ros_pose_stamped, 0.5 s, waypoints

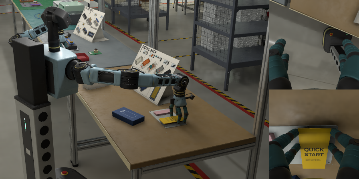R 453 -579 23, 0 0 -100, -35 -94 0, 61, tips 19 -38 131, 19 40 131, -19 39 131, -19 -39 131. L 330 385 198, 0 0 -100, 0 -100 0, 112, tips 19 66 131, 19 -66 131, -19 -66 131, -19 66 131. Base. Camera -1027 -1796 962, 64 67 -38, 73 -68 1
right_pose: {position: {x: 0.4535, y: -0.5788, z: 0.0231}, orientation: {x: 0.984, y: -0.179, z: -0.002, w: 0.002}}
right_gripper: {position: 0.0615}
right_thumb: {thumb_x: 0.0187, thumb_y: -0.0378, thumb_z: 0.1308}
right_index: {index_x: 0.0186, index_y: 0.0399, index_z: 0.1311}
right_middle: {middle_x: -0.0186, middle_y: 0.0390, middle_z: 0.1311}
right_ring: {ring_x: -0.0186, ring_y: -0.0389, ring_z: 0.1310}
left_pose: {position: {x: 0.3303, y: 0.3855, z: 0.1980}, orientation: {x: 1.000, y: 0.000, z: -0.001, w: 0.000}}
left_gripper: {position: 0.1117}
left_thumb: {thumb_x: 0.0186, thumb_y: 0.0660, thumb_z: 0.1311}
left_index: {index_x: 0.0186, index_y: -0.0661, index_z: 0.1310}
left_middle: {middle_x: -0.0186, middle_y: -0.0661, middle_z: 0.1310}
left_ring: {ring_x: -0.0186, ring_y: 0.0661, ring_z: 0.1311}
base: {forward: 0.0000, left: 0.0000, turn_left: 0.000}

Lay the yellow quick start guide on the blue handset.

right_pose: {position: {x: 0.4540, y: -0.5787, z: 0.0826}, orientation: {x: 0.984, y: -0.179, z: -0.003, w: 0.002}}
right_gripper: {position: 0.0465}
right_thumb: {thumb_x: 0.0187, thumb_y: -0.0287, thumb_z: 0.1300}
right_index: {index_x: 0.0186, index_y: 0.0259, index_z: 0.1300}
right_middle: {middle_x: -0.0186, middle_y: 0.0248, middle_z: 0.1301}
right_ring: {ring_x: -0.0186, ring_y: -0.0260, ring_z: 0.1299}
left_pose: {position: {x: 0.3303, y: 0.3856, z: 0.1979}, orientation: {x: 1.000, y: 0.000, z: -0.001, w: 0.000}}
base: {forward: 0.0000, left: -0.0002, turn_left: 0.000}
